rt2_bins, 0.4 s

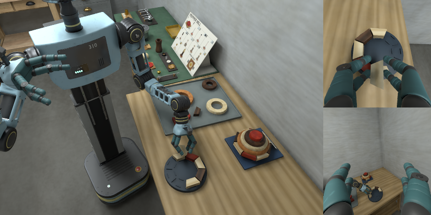R 398 -153 607, 65 76 -7, 75 -65 -11, 112, tips 19 -66 131, 19 66 131, -19 66 131, -19 -66 131. L 521 226 91, 53 -25 -81, -28 -95 11, 24, tips 19 20 131, 19 -20 131, -19 -21 131, -19 21 131. Base. Camera 957 -162 984, -59 36 -72, 54 84 -2

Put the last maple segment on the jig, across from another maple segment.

0 128 127 128 128 128 128 0 128 128 128 128 128 128 128 128 128 128 128 128 153 74 124 123 129 132 199 128 128 128 128 128 128 128 129 128 128 128 128 128 128 128
